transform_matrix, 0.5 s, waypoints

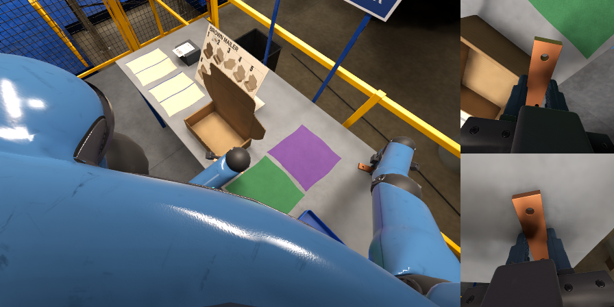R 612 -491 16, 0 -26 -97, 100 1 0, 30. L 319 135 119, 21 22 -95, -98 0 -21, 30. Base. Camera 84 25 833, 36 17 -92, 42 -91 0
right matrix: -0.008 1.000 0.005 0.612 0.965 0.009 -0.262 -0.491 -0.262 0.003 -0.965 0.016; gripper: 0.030
left matrix: 0.046 -0.977 0.206 0.319 -0.975 0.000 0.221 0.135 -0.216 -0.211 -0.953 0.119; gripper: 0.030
base: 0.000 0.000 0.000

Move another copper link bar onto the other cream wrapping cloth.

right matrix: -0.008 1.000 0.004 0.611 0.965 0.009 -0.262 -0.491 -0.262 0.002 -0.965 0.040; gripper: 0.000
left matrix: 0.046 -0.977 0.207 0.319 -0.975 0.001 0.222 0.134 -0.217 -0.212 -0.953 0.120; gripper: 0.000
base: 0.000 0.000 0.001
